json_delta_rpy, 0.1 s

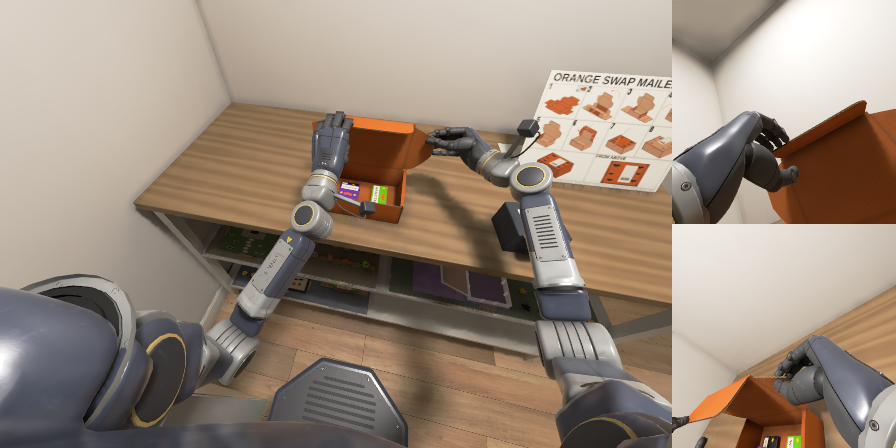R 681 -116 186, 20 96 -17, 98 -20 1, 0, tips 15 38 124, 21 50 124, 4 51 125, -13 51 122, -27 50 108. L 611 92 211, 95 -7 -30, -30 -3 -95, 40, tips 15 -20 124, 21 -74 126, 4 -75 126, -12 -74 121, -28 -75 109. Base. Head 12 53. Camera 106 14 540, 59 12 -80, 20 -98 0

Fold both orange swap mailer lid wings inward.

{"right": {"grip": 0.01}, "left": {"position": {"x": -1.5, "y": 5.7, "z": 0.9}, "rotation": {"roll": -0.9, "pitch": 2.8, "yaw": -1.3}, "grip": 0.39, "index": {"index_x": 0.3, "index_y": 1.1, "index_z": 0.5}}}
